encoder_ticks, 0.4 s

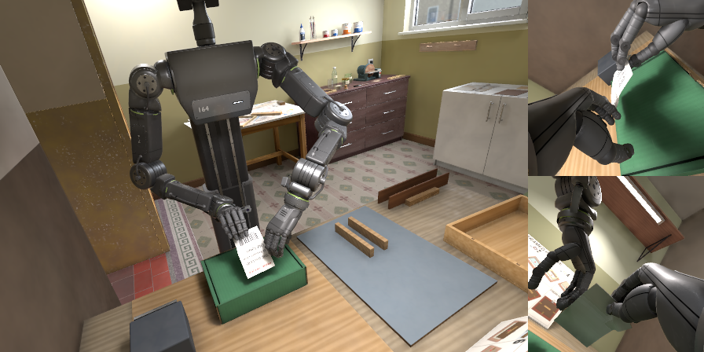R joints -5 19 -47 93 70 51 -60, 458 -71 992, 91 5 -42, 42 3 91, 0, tips 12 38 104, 16 46 105, 3 46 105, -10 40 101, -23 42 92. L joints 47 25 -70 80 72 -49 -29, 502 8 957, -5 -3 -100, -32 95 -1, 38, tips 13 -15 104, 17 -65 105, 3 -65 105, -11 -66 102, -23 -67 92. Torso joints 918. Base. Camera 1050 -178 1442, -86 27 -43, 35 93 -13
1996,2268,1511,3103,2849,2628,1368,0,12,38,104,16,46,105,3,46,105,-10,40,101,-23,42,92,2582,2332,1252,2957,2872,1490,1721,38,13,-15,104,17,-65,105,3,-65,105,-11,-66,102,-23,-67,92,918,0,0,2048

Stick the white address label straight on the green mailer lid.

1997,2272,1495,3062,2822,2653,1415,0,14,52,98,16,35,100,3,40,102,-10,41,101,-24,42,92,2582,2332,1252,2957,2872,1489,1721,38,12,-14,104,17,-65,105,3,-65,106,-11,-65,102,-23,-67,92,918,0,0,2048
